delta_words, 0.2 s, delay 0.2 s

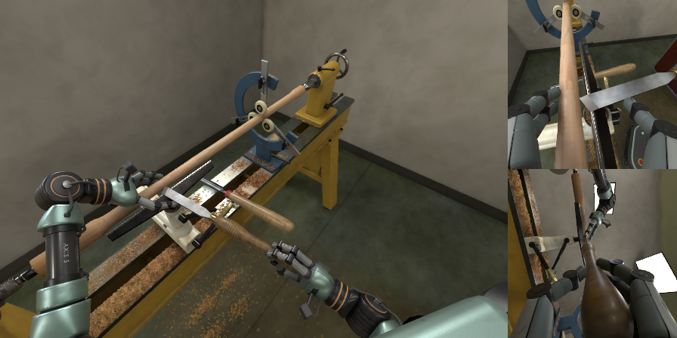R 45 544 246, -84 -15 51, 16 -99 -2, 12, tips 0 -15 143, 12 13 145, -12 15 145. L -254 523 418, 61 62 50, 61 5 -79, 90, tips 0 54 145, 12 -53 146, -12 -53 147. Base. Head -17 46. Camera 1659, 0 72 70, 100 0 0

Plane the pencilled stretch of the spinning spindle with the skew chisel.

R right 1 away 2 tipaway 0 close 12t500519491i500487495m500480490 L right 3 down 3 tipnear 1 close 15t500499500i500502501m500508501 B500500500
